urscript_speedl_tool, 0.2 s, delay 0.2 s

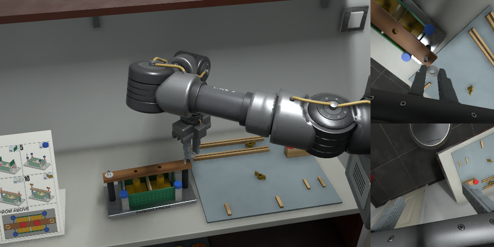R 603 615 1085, 0 100 0, -100 0 1, 110. L 12 911 1110, 1 100 1, 73 -1 69, 22. Base. Camera 1066, 0 59 81, 100 1 0

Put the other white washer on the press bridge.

speedl(in_tool([0.000, 0.000, 0.000, 0.00, 0.00, 0.00]), a=5) # right
rq_move(0) # right
speedl(in_tool([0.000, -0.005, 0.001, 0.00, 0.00, 0.00]), a=5) # left
rq_move(255) # left
set_base([0.000, 0.000, 0.00])
